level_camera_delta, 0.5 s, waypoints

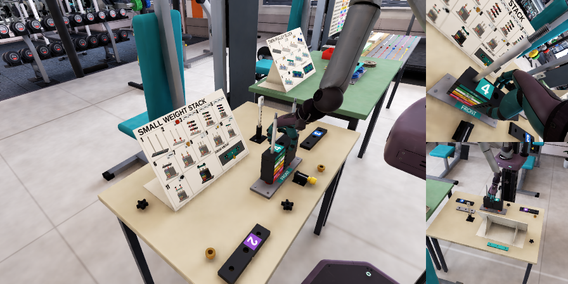R 218 498 712, 4 99 10, -76 -4 65, 56, tips 15 11 125, 24 82 126, 7 82 126, -10 40 66, -21 40 59. Base. Camera 640, -3 56 83, 100 5 0

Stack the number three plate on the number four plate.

R499489500500500500499t500500500i500500500m500500500r500500500l500499501 B500500500
